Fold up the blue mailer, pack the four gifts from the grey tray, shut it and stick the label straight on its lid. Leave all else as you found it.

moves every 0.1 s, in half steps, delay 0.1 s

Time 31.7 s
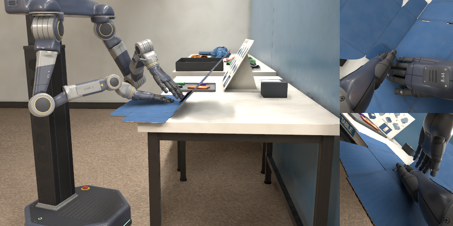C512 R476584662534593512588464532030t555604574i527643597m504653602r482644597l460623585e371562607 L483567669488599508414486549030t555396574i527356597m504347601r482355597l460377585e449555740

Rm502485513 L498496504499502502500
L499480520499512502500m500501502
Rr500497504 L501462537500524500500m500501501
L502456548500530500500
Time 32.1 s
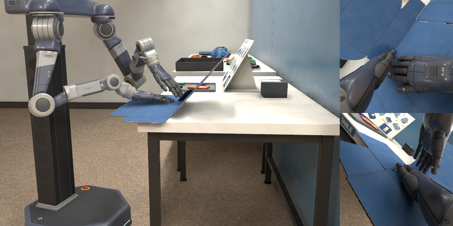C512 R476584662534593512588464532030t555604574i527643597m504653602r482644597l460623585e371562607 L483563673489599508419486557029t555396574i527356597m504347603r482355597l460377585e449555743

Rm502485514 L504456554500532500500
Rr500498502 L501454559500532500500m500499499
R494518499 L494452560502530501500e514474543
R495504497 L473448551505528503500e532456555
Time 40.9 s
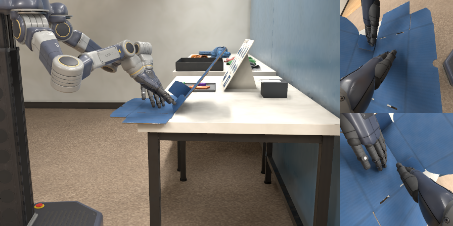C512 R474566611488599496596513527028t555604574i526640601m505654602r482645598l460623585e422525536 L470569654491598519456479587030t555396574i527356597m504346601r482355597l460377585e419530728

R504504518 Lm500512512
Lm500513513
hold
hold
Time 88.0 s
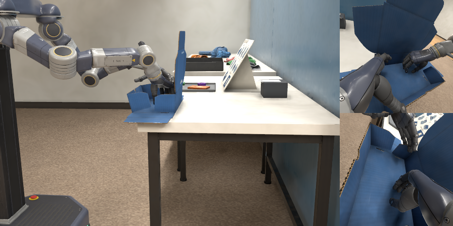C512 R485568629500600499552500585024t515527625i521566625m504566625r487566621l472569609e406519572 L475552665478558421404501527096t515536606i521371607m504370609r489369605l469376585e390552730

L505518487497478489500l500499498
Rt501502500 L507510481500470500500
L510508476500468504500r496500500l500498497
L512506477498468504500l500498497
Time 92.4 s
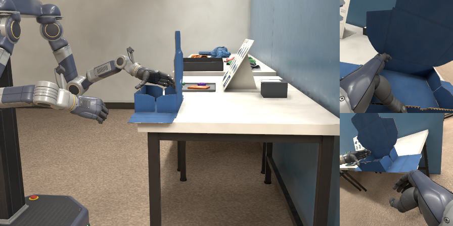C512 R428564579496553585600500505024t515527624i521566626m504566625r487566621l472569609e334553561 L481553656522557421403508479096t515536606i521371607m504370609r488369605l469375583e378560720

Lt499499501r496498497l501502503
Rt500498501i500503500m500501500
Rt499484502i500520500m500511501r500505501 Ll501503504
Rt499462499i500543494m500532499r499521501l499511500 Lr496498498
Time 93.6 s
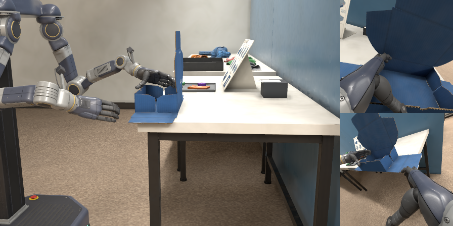C512 R428564579496553585600500505096t515464606i521630607m504630608r487630605l470623585e334553562 L481553656523558421403508478096t515536606i521371607m504370609r487369604l469375584e378560720

R517572493530508500500
R519578494531508501500 Ll501502502
R525560495524506501500
R533528493
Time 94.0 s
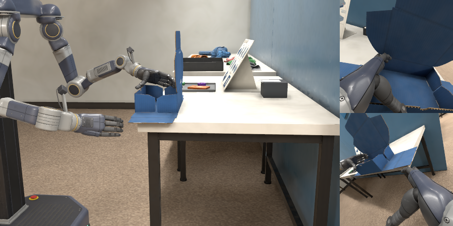C512 R433579578500534594600500500096t515464606i521630607m504630608r487631604l469625583e340556565 L481553656523558421403509478096t515536606i521371607m504370609r487369605l470376585e378560720

R538504493e533482472
R539498494e533482472 Ll500500499
R531486496e524488481
R514464498e506494489
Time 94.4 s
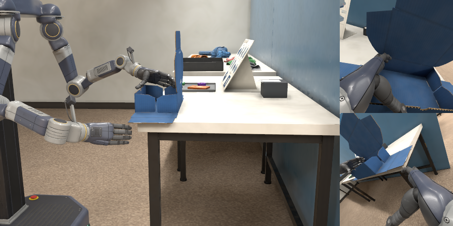C512 R441580577500531595600501500096t515464606i521630607m504630608r487631604l469625583e347553560 L481553656523558421403509478096t515536606i521371607m504370609r488369605l470377586e378560720

R503452499496498498500e498490487 Ll500499498
R499454497493492496500 Lr496499498
R504458493485486494500 Ll500499497
R507462490480480492500 Lt500500499
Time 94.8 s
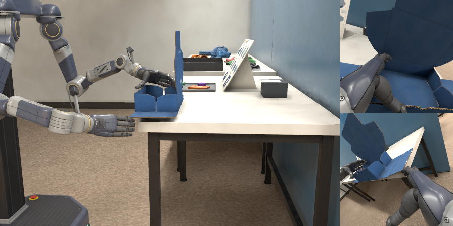C512 R442571576497535594600499503096t515464606i521630607m504630608r487631604l469625583e348549556 L481553656523557421403509478096t515536606i521371607m504370609r488369604l470376585e378560720

R506464492476474490500 Ll500500499
R507464495475474487500 Ll500500499
R510464498477474488500i501500499 Ll500500498
R511464501478474486500 Lt500499501r497498500l500499498
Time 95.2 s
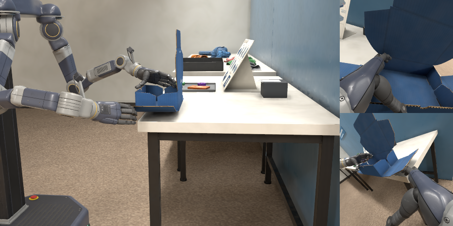C512 R444564573485552584597493522096t515464606i520630607m504630608r487631604l469625583e355542548 L481553656522558421403508478096t515537605i521371607m504370609r487369604l470376585e378560720

R512462504479474484500 Ll500499497
R513462505479474484500 Lr497499500l500498497
R514464507479474484500e541458478 Ll499498496
R516468513481474481500i502500500 Ll499498495
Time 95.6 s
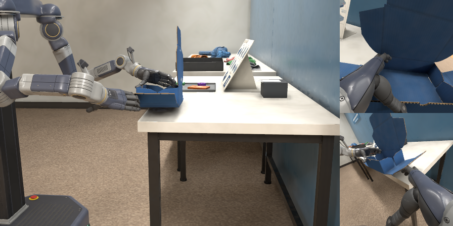C512 R446557573476567571590488542096t515464606i520630606m504630608r487631604l469625583e363533544 L481553657522558421403508478096t515537605i521371607m504370609r487368604l470375584e378560720

R518472518482474479500 Lt499499502r497501501l499497495
R518472521482474479500 Ll499497495
R520472522483474480500 Lr498502501l499497495
R521472525484474478500 Lr498502501
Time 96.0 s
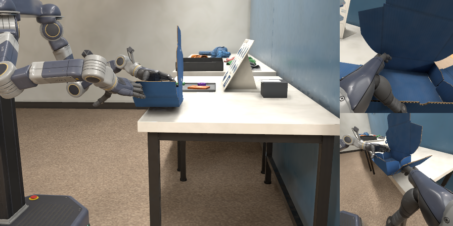C512 R450552576475579556577482561096t515464606i521629607m504630608r487631604l469625583e371527543 L481553656522558421403508478096t515536607i521371607m504370609r486368604l469374581e378560720

R523476530486476475500t500502501i500499501m500499500r500497503l501498503 Lt500499500r499502501l500498496
R524478533486476475500t500508506i500496503m500497501 Ll500498496
R526480536488476476500t500515510i499492505m500495502r500495504l501496504 Lr499501501
R527482539489476474500t501526514i500487507m500492504 Lt500499500l500499497
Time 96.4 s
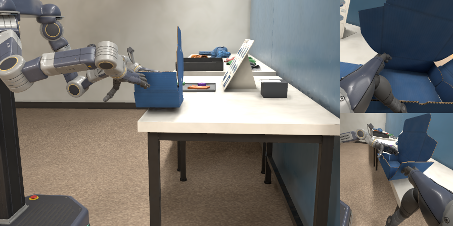C512 R456547581481588543561477576096t515468609i521626609m504628609r487628607l470623586e379523544 L481554656522558421403508478096t515536607i521371607m504370609r487369604l469373580e378560720

R526484541487478473500t501522511r500496503l501497503e529480509 Lr499501501l500499497
R525484542487478473500t501526510i500488506m500492504r500497503l501498503 Ll500499497
R523486543487478473500t501523506i500490504m500494503 Lr499500501l500499497
R521490542484478474500t501520504i500491504m501494503 Ll500499497
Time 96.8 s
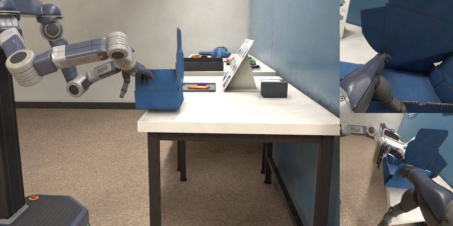C512 R463544590493594532542474587096t516497624i520611617m503619613r487624611l471620590e385520547 L481554656522558421403508478096t515536606i521371607m504370609r487370605l469373580e378560720

R519494541485480476500t500508501i500496502m501497503r500495503l501496504 Lt499500500l500499497
R516496542486482479500t500511500i500493503m501494504r500495503l501496504 Lt499500500r499501500l500499497
R515498541489482487500t500501499i500496503r500494504l500494506 Lt500500501l500499498
R513502540488484496500t501511498i500491503m500493503r500496504l500495505 Lt501500501
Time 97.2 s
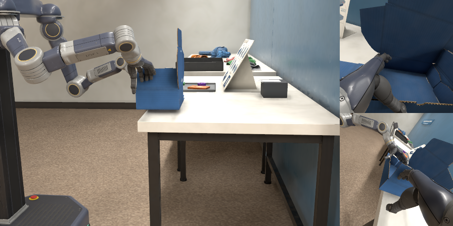C512 R467543598505598521524478595079t516514626i520602621m504612618r487617615l472616594e390518550 L481554657522558421403508478096t514536606i521371607m504370609r487369605l468373580e378560720

R507502533493490501500t499467494i501510500m500499504r500497503l500495504
R502500517t498466493i501512498m500503503r500500501l500498501 Lt501500500r499500500l500500498
Rm500507502
Ri500507497m500506500r500502499 Lr499500500l500500499
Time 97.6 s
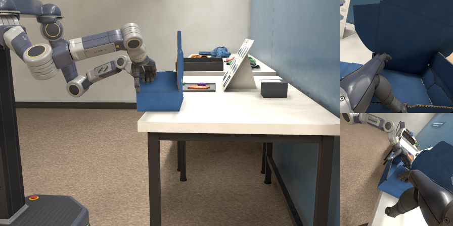C512 R469544603503598518518482597096t515488622i521608622m504610622r487612618l472609599e393516553 L481554657522558421403508478096t516536607i521371607m504370609r488370605l468373580e378560720

R497500501498500499500t500496499i500504499m500504500
Ri500502500
Rm500502499 Lt499500500
Lt499500499
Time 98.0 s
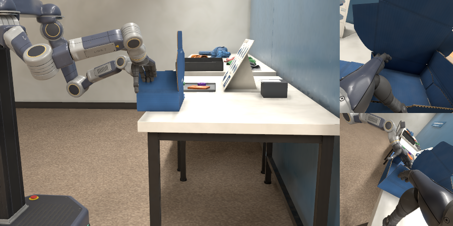C512 R469544603504598517518482597096t515481619i521613621m504615622r487614618l473608600e393516552 L481554657522558421403507478096t516536606i521371607m504370609r488370605l469373581e378560720

Ri500500499m500500499
R496498503 Ll500499497
Rm500499500 Lr498499499l500499497
Ll500499497
Lt499499501l500499497
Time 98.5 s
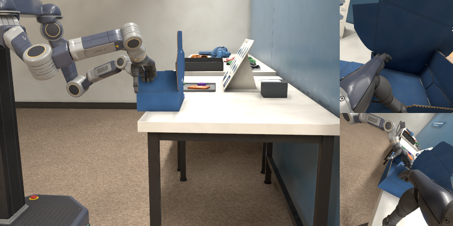C512 R469544603504598517518482597096t515481619i521612620m504614622r487614618l473608600e393517552 L481554657522558421403507478096t515537605i521371607m504370609r488369604l469373581e378560720

Ll500499497
L498500504t499498501r499500500l500499497
L500498513498502499500l500499497e502498513
Ri500501501e504492497 L501496528499504497500t500499501l500499497
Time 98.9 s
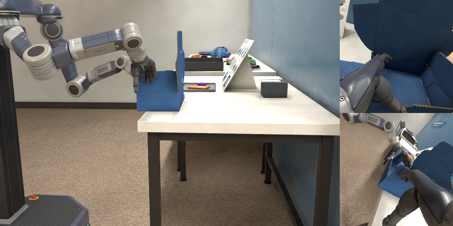C512 R469544603504598517518482597096t515481619i521613620m504614622r487614618l473608600e393517552 L481554657522557421403508479096t515536606i521371607m504370609r487369604l469373581e378560720

L503496533500506496500l500499497
R498498499500500500500i500499500m500499499 L503496533500506496500l500499497
Ri500499500 L500496534497506496500t500501500l500499497
L499496531497504496500l500501500
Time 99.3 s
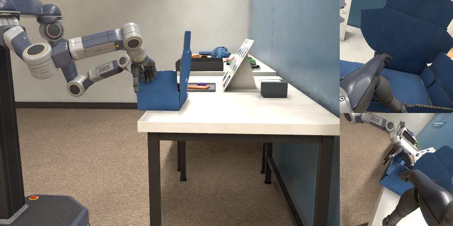C512 R469544603504598517518482597096t515481619i521612621m504612621r487614618l473608600e393516552 L482553665520557420402510483096t515536607i521371607m504370609r487369604l469373581e377560723

Rm500501500 L501498521499502497500r501500500l500501502
Ll500500501
Rm500502500
Ll501500500
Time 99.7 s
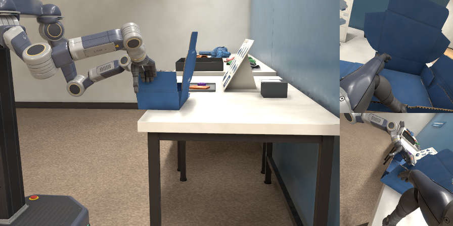C512 R469544603504598517518482597096t515481619i521613620m504613621r487614618l473608600e393516552 L482553667520556420402512484096t515536606i521371607m504370609r488369604l469375583e377560724

R497494501 Ll500500499
R496474491
R496448482
R495436479500502500500 Ll500499499
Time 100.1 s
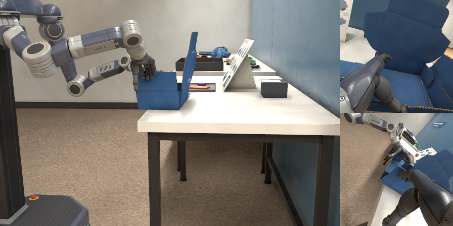C512 R468538601504598517518482597096t515481619i521613620m504613621r487614618l473608600e393513551 L482553667520556420402511484096t515536606i521371607m504370609r488369604l470376585e377560724

R498440487499504502500t500505503i500495503m500497503r500496503l499498501 L497494501500502500500t501500500l500499499
R504464513496510503500m500496503r500495503 L494468508500516500500r499500501l499498498
R512488538495516502500t500506503i500492504m500495503r500494503l500496503e511486506 L493440519502530501500l500499499
R516506551492520503500t500506502m500493502r500494502 L498436530505534503500
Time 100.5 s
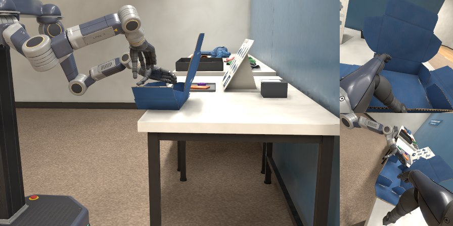C512 R470530603504599515525485596096t515485622i521608623m504610624r487609621l472603603e395509551 L481547669510557418401511495096t515536606i521371607m504370609r487369605l469375583e382557728

R517510554492522503500t500507502i500495501m500497500r500493501l500498501 L506448537510534503500
R516512556494520503500t500521505i500490503m500495501 L516464542515532506500r500500499
R516512556494520503500t500505501i500495501m500494501r500495500l500497502 L525476547521530507500
R517512554493520501500t500504500i500494500m500493501r500495500l500496502 L528482546523528508500
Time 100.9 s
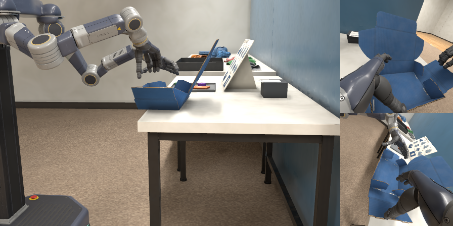C512 R474533614502600509541491591087t515500626i521599626m504604625r488602622l472601604e398508554 L484539678489566425402506520096t515536606i521371607m504370609r487369604l469375583e396544738

R517510554493520501500t500500498i500498499m500491500r500495500l500496502e521486520 L528482546521526507500
R515512553495522502500t500505499i500498499m500496500r500495500l500494503 L527482548522526505500
R516512556495520502500t500506499i500496500m500493500r500495500l500498501 L524484544522526505500
R520518560494516503500t500505499i500495500r500495500l500495502 L516490526513516505500
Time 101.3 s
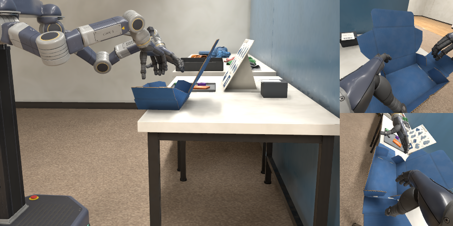C512 R478536626501600503554497584079t515502625i521595625m504596626r488596622l472596607e403506559 L489536689471576441408496540096t515536606i521371607m504370609r487369604l469375583e409528741

R527524568495512502500t500503500i500495500m500492500r500492500 L505496507
R532538577496504500500t500504500i500495500m500495500r500495500l500495502e536496564
R533550580498496499500i500495500m500495500r500495500l500497501
R528570560t500503500i500495500m500496500r500496500
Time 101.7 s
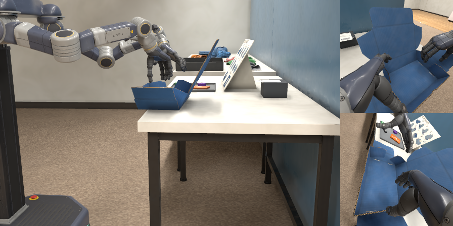C512 R484544642500600500557500582067t515506625i521588625m504588626r488589622l473589609e411505573 L490536690469576443409495542096t515536606i521371607m504370609r487369604l469375583e411525741

R520590535501496498500t500504500i500497500m500498500
R511596513t501516499i500492500m500495499 L496498498
R504588502501498498500t500503500i500498500m500499500e494538520
R499572497t500497500i500501500
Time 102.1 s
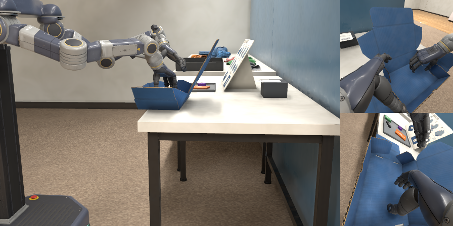C512 R488564647500600500556500583051t516517624i521581625m504584625r488586622l473588610e411514581 L490536690469576443409495542096t515536606i521371607m504370609r487369604l469375583e411526741

R497556496i500503500
R496530498
hold
hold
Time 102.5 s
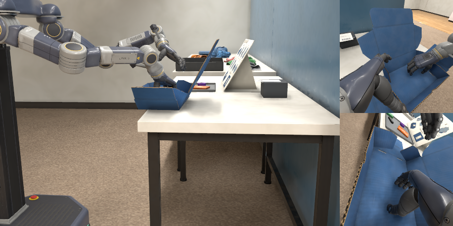C512 R488568648501600500556499583060t515510624i521584625m504585625r488586622l473588610e411516582 L489536690470576443409495542096t515536606i521371607m504370609r487369604l469375583e411525741

Rt500498500
Rt500498500i500501500
R495524493
Rt500498500m500501500 L501498498
hold
L502500496
Rt500497501
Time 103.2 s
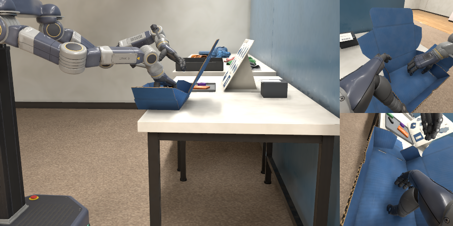C512 R488568648501600500555499583060t515510624i521584625m504584625r488586622l473588610e411516582 L490536690469576443409495542096t515536606i521371607m504370609r487369604l469375583e411525741

hold
Ri500502500m499501501
L498500495494502503500
L498502487483502511500
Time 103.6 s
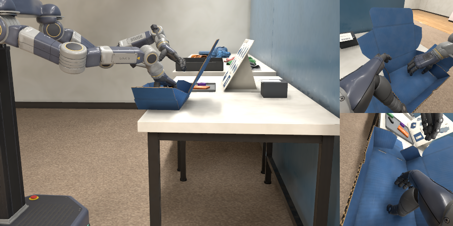C512 R488568648501600500555500583060t515510624i521584625m504584625r488586622l473588610e411516582 L490536690469576443409495542096t515536606i521371607m504370609r487369604l469375583e411525740

Rt500496500 L501506480475504518500
Ri500499500 L512510477472504519500
L528520476479504514500
Rm500502501 L546532481489502508500
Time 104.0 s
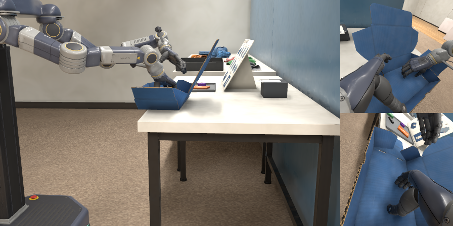C512 R488568648501600500555500583061t515509624i521586625m504584625r488586622l473588610e411516582 L491537686459560431411492546096t515536606i521371607m504370609r487369604l469375583e416523734

L536538487
Rm500503501 L501540494501496498500
L475536500503494499500e463550524
L463524501501490498500
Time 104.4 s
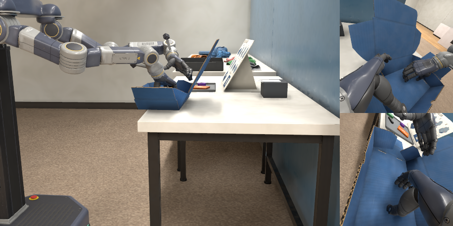C512 R488568648501600500555499583061t515509624i521585625m504584625r488586622l473588610e411516582 L495545683459557429411492545096t515536606i521371607m504370609r487369604l469375583e416525732

L461516498499488497500
Rt500496501m500503501 L459516497499488497500
L460518495498488499500
Rm500504501 L462520496498486499500r499501501
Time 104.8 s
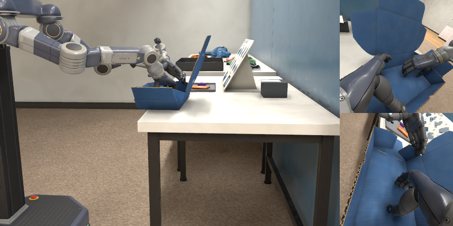C512 R488568648501600500555499583060t515510625i521585625m504584625r488586622l473588610e411516582 L487549683466558426407494538096t515536606i521371607m504370609r488368603l469375583e404538737

Rt500495500 L471528496497488492500r499501502
R495526493 L486536497492492480500r498501502
L497532492491490477500
Rt500494500 L503518486497482489500r497501501
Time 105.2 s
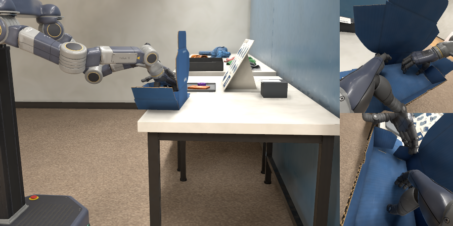C512 R488568648501600500556500583060t515510625i521585625m504584625r488586622l473588610e411516583 L482554682479558421405506529096t516536606i521371607m504370609r490369604l469374583e393548735

L506508480500474500500t497500500r496501501l500501501
L508506477500470504500
L509506478498470504500t494499500r496501500
L509506478499470502500l501501501
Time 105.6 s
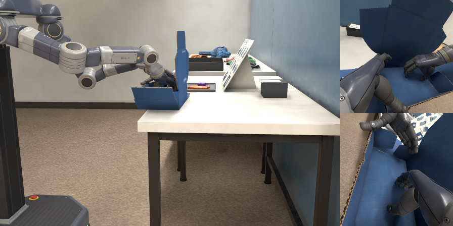C512 R488568648501600500556500583060t515510625i521585625m504584625r488586622l473588610e411516583 L484554679496558419401508511096t517537606i521371607m504370609r489369605l469375583e387553731

Rt500494499 L509506478499470502500t495499500l501500501
L511504479499470502500e481512485
Rt500493499 L509504482500476500500t495499501l502502502
Rt500494500 L506506489500488500500r497498499l502501502
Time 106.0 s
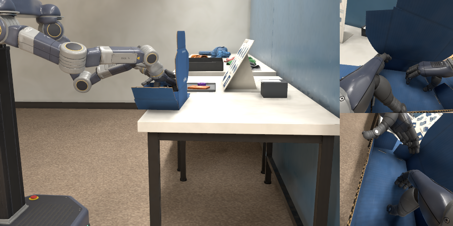C512 R488568648501600500556499583061t515509624i521585625m504584625r488586622l473588610e411516582 L487553675512557419401507490096t515537606i521371607m504370609r488372606l469375583e383556728

Lr496497498
Rm499505500 Lr496496497l501499499
Rm499505501 Lt498499500r496496497
Ll502501501
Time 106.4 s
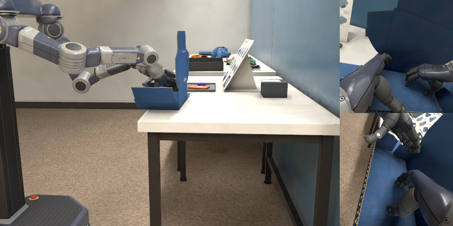C512 R488568648501600500556499583061t515509624i521585625m504585625r488586622l473588610e411516583 L487553675514557419401507487096t514536606i521371607m504370609r487371605l468374582e383556728

Rt500494501
R495508493 Lt498499501r497496497l502502502
R495480493m500503501 Ll502502502
R494444490 Lt499499501l503502503
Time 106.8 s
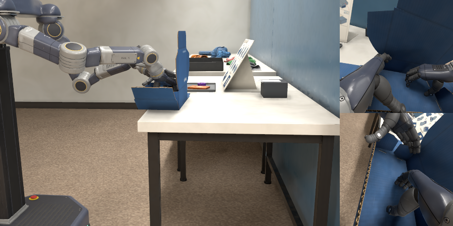C512 R488567647500600500555500583068t515504625i521585625m503589626r488585622l473588610e411515582 L487553675515557419401507487096t515537606i521371607m504370609r488369605l469374582e383556728

R490408486t500503500m501498500e504460471
R482398479t500505499m500496499e502454465 Ll502502502
R480400474502502501500e500456466 Ll502503504
R476418460504502502500t500498500i500505500m500502500r500504500l500504499 L500508500
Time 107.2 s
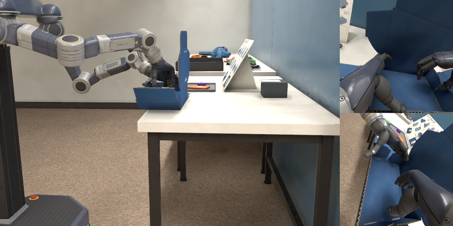C512 R485547643501600501556499583062t515508624i521585625m504585625r488586622l473588610e411507574 L487553674515558420401507487096t515536606i521371607m504370609r488369604l470375584e383556728

R468446440507504504500m500504500 Lr496497498l502501501
R463472429511506506500t500493500i500508500m500508500r500508500l500506498 Ll502501501
R462490426511508506500i500505500e457520439
R463500429511508506500t500493500i500507500m500507500r500507500l499507497e455518443 Ll501500500
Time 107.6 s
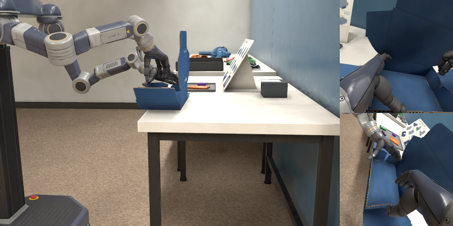C512 R478539629498600507560495580075t515502624i521592625m504592625r488593622l473593608e403508561 L487553675515558420401508487096t515536606i521371607m504370609r488368604l470376585e382556728

R464502431511508506500r500505500 Lr496499499l501500500
R464502431511506506500t500493500i500506500m500506500r500506500l500506497
R465502432511506506500t500495500i500505500m500505500r500505500
R465502432511506506500t500493499i500507499m500508500r500507500l499507496
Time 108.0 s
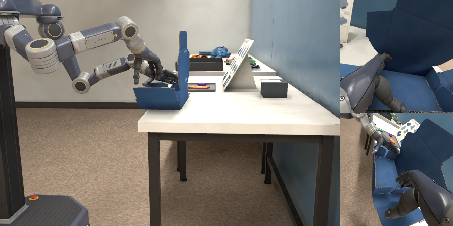C512 R470539614495599515564491576090t515494624i521600625m504599625r488600622l473597606e392514550 L487553675515558420401507487096t515536606i521371607m504370609r488368604l469375584e382556728

R464502431511508506500r500506500l499506497e448520466
R465500430511508506500t500494498i500506498m500507499r500507499l499507496e449516469 Lr496500499l501500500
R465500430511506506500t500495498i500505498m500505498r500505499l500505497e450518474
R464500431511506506500t500495498i500505498m500505498r500505498l500504497e451518477 Lr496500500
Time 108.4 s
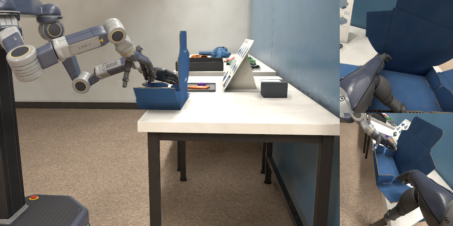C512 R463539599493597524569487572096t515488623i521607623m504607625r487608621l472603603e381518543 L487553675515558420401507486096t515536606i521371607m504370609r487369603l469375583e382556728

R464500434511508506500t500494497i500505497m500506497r500505497l499509494e452516480
R464500434512508504500l499506496e455514483 Lt497499501
R465502432510506503500t500493496i500507496m500507496r500507496l499509493
R468514440512506506500i500507496m500506496r500507496l501504497
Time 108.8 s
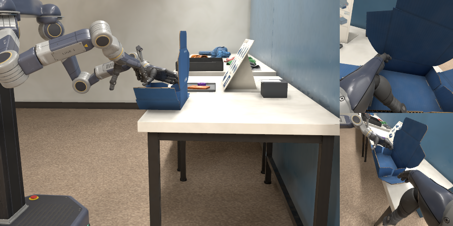C512 R455540584492594533573483566096t515481620i521612620m503613621r487613618l472607600e370522539 L487553675515558420401507486096t515536606i521371607m504370609r487369604l469375583e382556728

R472536454517506511500t500492495i500508495m501507495r500508495l499509492
R480564474520504513500t498492495i500507495m501507495r500507495l500507494
R488588496521502516500r500505496l499505496 Lr497500501l502501501
R493576510518500514500t501497498m500503498l499504496e501530521 Lt498499500
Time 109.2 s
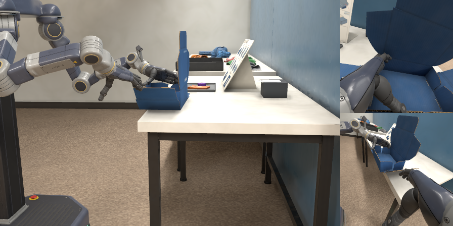C512 R450552578485587546577481561096t513472614i521621614m504622615r487622612l473614595e365530542 L487553674515558420401507486096t515536606i521371607m504370609r487369604l469375583e383556728

R498538508l499504496
Rl499504496
R499498502 Lr497500500
Ll502501501
